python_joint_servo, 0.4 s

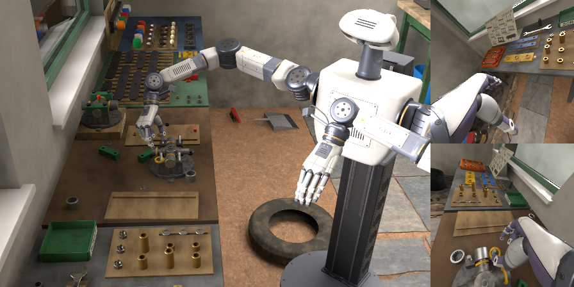R joints 49 97 -65 75 140 -59 -41, 428 -597 154, -7 36 -93, 99 17 0, 30, tips 15 15 124, 15 78 126, 6 43 74, -10 40 66, -22 39 59. L joints 102 35 -80 123 70 -97 85, 476 74 302, 0 0 -100, -100 0 0, 96, tips 15 12 123, 21 -106 124, 4 -106 125, -13 -107 122, -28 -104 102. Torso joints 682. Base. Camera 1435 559 1085, -64 -56 -52, -66 75 1
right.servo_j([0.850, 1.689, -1.127, 1.306, 2.450, -1.022, -0.722])
right.gripper.move(0.030)
right.move_thumb(0.015, 0.015, 0.124)
right.move_index(0.015, 0.078, 0.126)
right.move_middle(0.006, 0.043, 0.074)
right.move_ring(-0.010, 0.040, 0.066)
right.move_little(-0.022, 0.039, 0.059)
left.servo_j([1.777, 0.613, -1.401, 2.148, 1.222, -1.687, 1.485])
left.gripper.move(0.096)
left.move_thumb(0.015, 0.012, 0.123)
left.move_index(0.021, -0.106, 0.124)
left.move_middle(0.004, -0.106, 0.125)
left.move_ring(-0.013, -0.107, 0.122)
left.move_little(-0.028, -0.104, 0.102)
torso.move(0.682)
base.move(0.000, 0.000, 0.000)

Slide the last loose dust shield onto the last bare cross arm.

right.servo_j([0.921, 1.407, -1.048, 0.873, 2.371, -1.521, -0.990])
right.gripper.move(0.031)
right.move_ring(-0.010, 0.040, 0.065)
right.move_little(-0.021, 0.039, 0.060)
left.servo_j([1.778, 0.613, -1.401, 2.149, 1.223, -1.687, 1.485])
